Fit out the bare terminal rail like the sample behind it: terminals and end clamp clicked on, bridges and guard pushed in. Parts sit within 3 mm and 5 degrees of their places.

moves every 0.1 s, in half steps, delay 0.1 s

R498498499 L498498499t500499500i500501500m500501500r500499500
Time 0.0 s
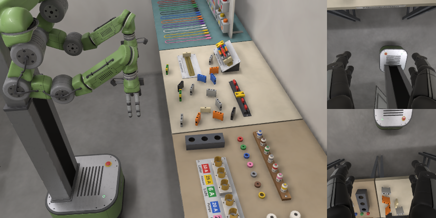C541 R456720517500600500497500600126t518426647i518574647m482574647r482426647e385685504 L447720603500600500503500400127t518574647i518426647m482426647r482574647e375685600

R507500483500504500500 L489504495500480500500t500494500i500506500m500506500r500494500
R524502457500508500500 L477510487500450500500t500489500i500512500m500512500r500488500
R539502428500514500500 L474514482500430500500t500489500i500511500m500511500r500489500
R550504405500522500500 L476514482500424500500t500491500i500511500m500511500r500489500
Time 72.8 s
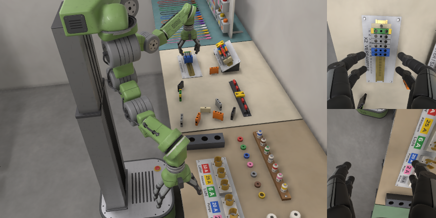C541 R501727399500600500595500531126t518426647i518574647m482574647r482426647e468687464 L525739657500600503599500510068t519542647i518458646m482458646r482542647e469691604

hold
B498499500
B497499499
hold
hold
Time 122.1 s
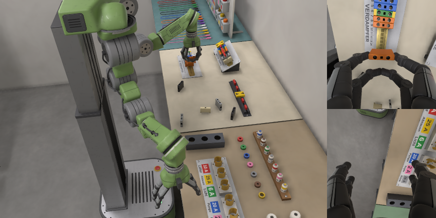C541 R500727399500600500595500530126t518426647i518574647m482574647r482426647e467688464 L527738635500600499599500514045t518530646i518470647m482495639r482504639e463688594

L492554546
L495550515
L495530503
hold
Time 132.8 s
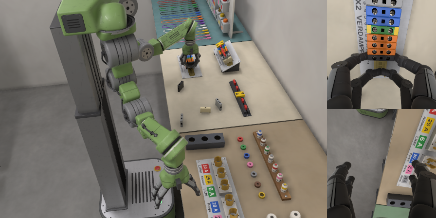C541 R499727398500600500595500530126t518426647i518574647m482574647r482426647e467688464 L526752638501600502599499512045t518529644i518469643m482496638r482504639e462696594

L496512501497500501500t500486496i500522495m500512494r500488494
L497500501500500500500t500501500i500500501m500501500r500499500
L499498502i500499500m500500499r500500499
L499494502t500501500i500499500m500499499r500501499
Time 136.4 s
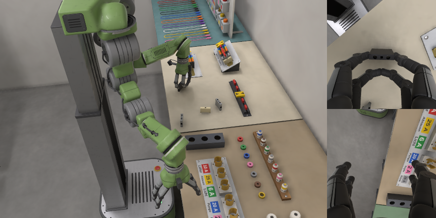C541 R500727399500600500595500530126t518426647i518574647m482574647r482426647e467688464 L513750591500600500549500587045t518530646i518470647m482496637r482505638e438703583

L518428497500510500500
L538426493500520500500
L571450495500534500500
L591482505500544500500m500538468r500462467
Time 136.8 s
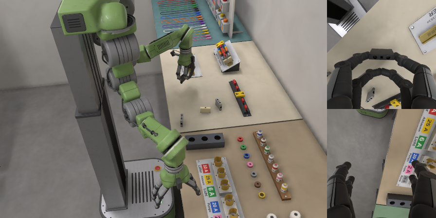C541 R499727399500600500595500530126t518426647i518574647m482574647r482426647e467688464 L522737590500600500562500578045t518530646i518470647m482495638r482504639e449696584

L569496546500550500500
L531500589501554498500
L499500613501556498500
L481500617501556498500
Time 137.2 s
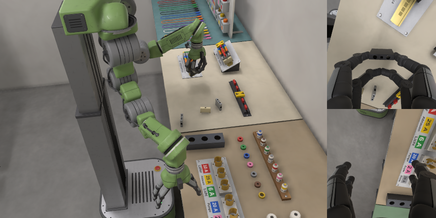C541 R500727399500600500595500530126t518426647i518574647m482574647r482426647e467688464 L532736605500600500588501548045t518530646i518470647m482496639r482504639e459693587

L474500620501554498500
L477504616503548499500
L482526599502536501500e510494522
L485546575502526501500e507504517
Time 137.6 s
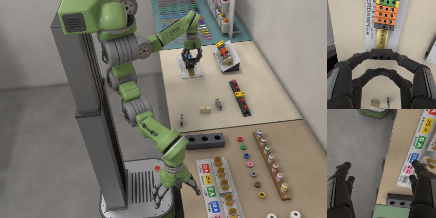C541 R499727399500600500595500530126t518426647i518574647m482574647r482426647e467688464 L528738629500600499599500515045t518530646i518470647m482496639r482504639e462690592

L491554541
L494548513503504499500
L495528503
hold
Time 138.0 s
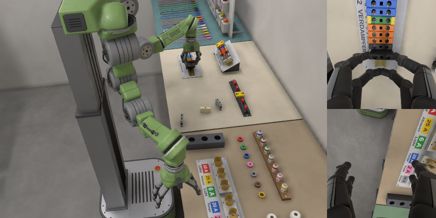C541 R500727399500600500595500530126t518426647i518574647m482574647r482426647e467688464 L527748634500600500600500509045t518530646i518470647m482496639r482504639e462693593

L498500499
hold
hold
hold
L497506503500498500500
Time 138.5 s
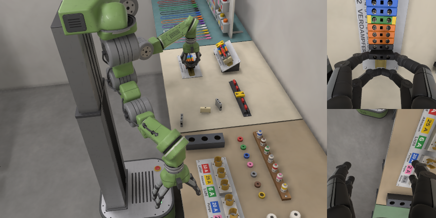C541 R500727399500600500595500530126t518426647i518574647m482574647r482426647e467688464 L527748634500600500600500509045t518530646i518470647m482496639r482504639e462693593

L496512505500496500500
L497514503
L497512503
L497512503
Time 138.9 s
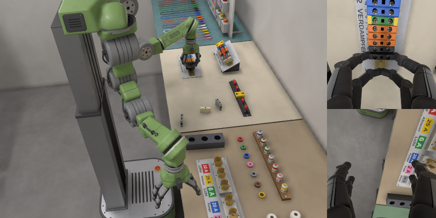C541 R500727399500600500595500530126t518426647i518574647m482574647r482426647e467688464 L526750635500600500599500511045t518530646i518470647m482496639r482504639e462694593

L497514501
L498516499
L496522499t500452473i500567448
L494528498
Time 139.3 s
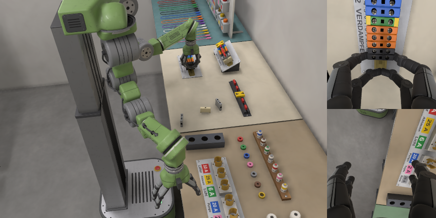C541 R499727398500600500595500530126t518426647i518574647m482574647r482426647e467688464 L527752635500600501599499511045t518527644i518467646m482496639r482504639e462695593

L492532498
L492530498496500501500t500453472i500567453m500538467
hold
hold
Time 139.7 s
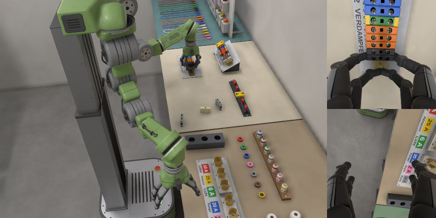C541 R499727398500600501595500530126t518426647i518574647m482574647r482426647e467688464 L527753635501600502599498511045t518528644i518468643m482496639r482504639e462695593

L496514499497500501500t500473490i500541485m500522486r500478486
L497500501500500500500t500500501i500501501m500501501r500499501
L499498502t500501500i500500501m500500501r500500501
L499494502t500501500i500499500m500500499r500500499
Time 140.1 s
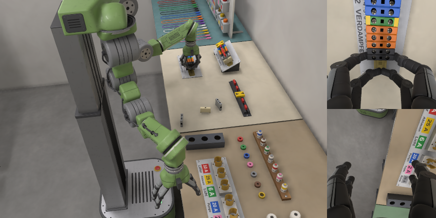C541 R500727399500600500595500530126t518426647i518574647m482574647r482426647e467688464 L527752635501600503599499511049t518530644i518465645m482494641r482506641e461695593

L498470499t500501500m500499499r500500499
L500448492498504499500t500502500i500500499m500499499r500501499
L511448457500514500500t500509501i500492500m500484503r500516503
L521464419500528500500t500515502i500486502m500470506r500531506
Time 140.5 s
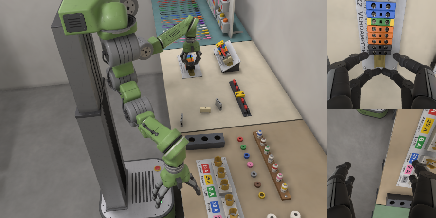C541 R500727399500600500595500530126t518426647i518574647m482574647r482426647e467688464 L529743629501600503600499503060t518537645i518460645m482485642r482515642e461692592

L528480396498538499500t500519502i500482502m500465506r500535506
L530494390497546501500m500473503r500527503
L530500388497552501500t500506500i500495500m500484500r500516500
L530500390497556501500t500499500i500501500
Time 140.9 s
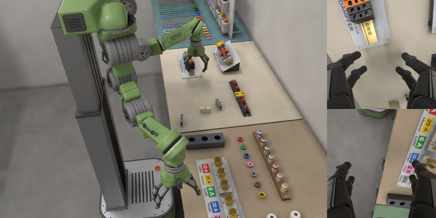C541 R500727399500600500595500530126t518426647i518574647m482574647r482426647e467688464 L535741605501600502595500468090t518552647i518447647m482453646r482547647e460691588

L530500390498558499500
L530500390498560499500i500503500m500498500
L532500390497562501500
L533498393497560501500
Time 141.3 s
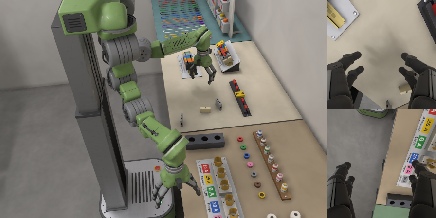C541 R500727399500600500595500530126t518426647i518574647m482574647r482426647e467688464 L542741581500600502571501430085t518550647i518449647m482450646r482549646e465690584

L533498393496556501500
L532500395496552501500
L534500397498544499500
L531500405498536499500
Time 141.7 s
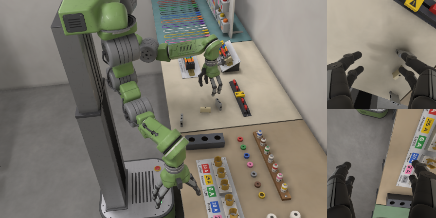C541 R500727399500600500595500530126t518426647i518574647m482574647r482426647e467688464 L549741558500600501542501409085t518550647i518449647m482450646r482549646e474688578

L525506426498524499500
L517512451499514497500
L508508475
L500502494498502499500
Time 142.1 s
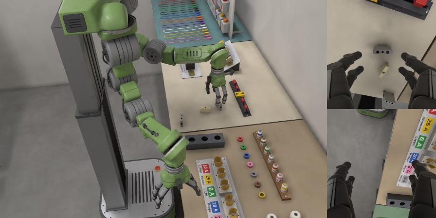C541 R500727398500600500595500530126t518426647i518574647m482574647r482426647e467688464 L553743548500600501533501406085t518550647i518449647m482450646r482549646e480687573

hold
hold
L496520505t500498500i500503500m500504500r500496500
L492540504498500499500t500492500i500509500m500509500r500491500
